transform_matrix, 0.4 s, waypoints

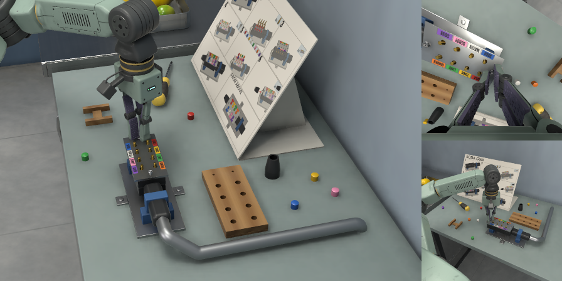R 660 30 87, 0 1 -100, -44 90 1, 8. Camera 521 -1103 905, 19 78 -60, 97 -24 0
matrix: -0.897 -0.442 0.001 0.660 -0.442 0.897 0.006 0.030 -0.003 0.005 -1.000 0.087; gripper: 0.008

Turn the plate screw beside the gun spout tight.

matrix: -0.928 -0.371 0.001 0.660 -0.371 0.928 0.006 0.030 -0.003 0.005 -1.000 0.087; gripper: 0.000
